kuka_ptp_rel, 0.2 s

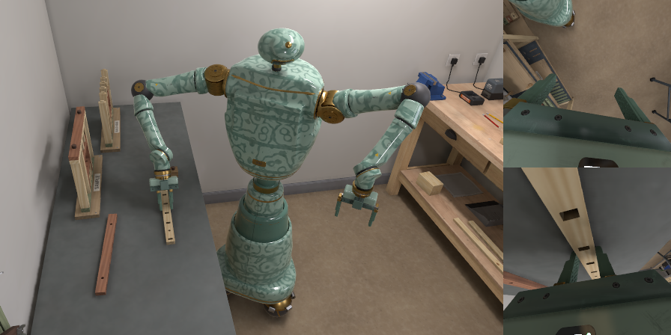R joints 70 69 -111 112 50 -32 42, 405 -298 858, 40 29 -87, -57 82 0, 31. L joints -17 124 -16 126 111 -47 46, 310 422 1007, 0 0 -100, 1 100 0, 110. Torso joints 403. Base. Camera 1488 399 2021, -76 -25 -60, -35 93 7

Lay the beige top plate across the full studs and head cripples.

R: PTP_REL {A1 -0.06, A2 -0.07, A3 0.03, A4 -0.15, A5 0.01, A6 0.09, A7 -0.07}
R: GRIP(21.3)
L: PTP_REL {A1 -0.05, A2 0.00, A3 0.06, A4 -0.03, A5 0.03, A6 -0.02, A7 0.00}
